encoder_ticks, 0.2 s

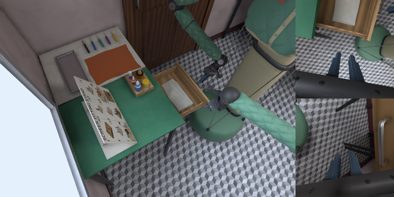R joints 29 42 -121 114 -27 -80 30, 240 -170 680, 58 0 -82, 82 1 58, 20. L joints 27 47 -66 128 47 -79 -20, 461 99 922, 1 -25 -97, -100 0 -1, 20. Torso joints 924. Base. Camera 1007 338 1880, -24 -42 -87, -87 49 0
2381,2529,667,3347,1745,1135,2388,20,2354,2580,1296,3502,2583,1149,1821,20,924,0,0,2048

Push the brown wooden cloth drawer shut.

2381,2528,666,3343,1747,1139,2390,20,2355,2582,1298,3502,2586,1150,1820,20,924,0,0,2048
